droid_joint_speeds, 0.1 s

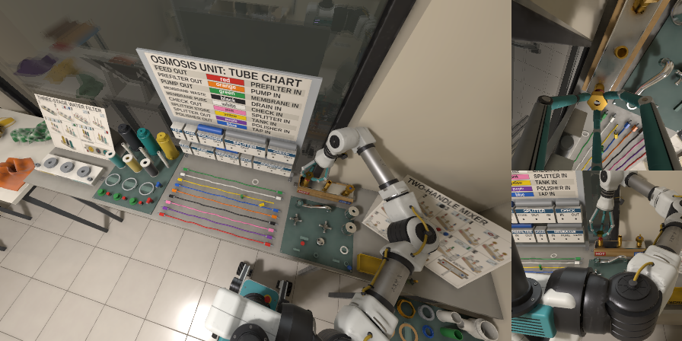R joints 93 28 -82 70 -85 90 42, 640 -43 115, 0 19 -98, -100 -1 0, 30, tips 0 -20 199, 20 11 199, -18 11 199. Torso joints 308. Base. Camera 102 18 971, 47 19 -86, 36 -93 0

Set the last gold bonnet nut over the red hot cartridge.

[0.00, 0.03, -0.01, 0.05, -0.04, -0.02, 0.06, 0.91, 0.000, 0.000, 0.000, 0.000, 0.000, 0.000, 0.000, 0.000, 0.000, 0.000, 0.000, 0.000, 0.00]
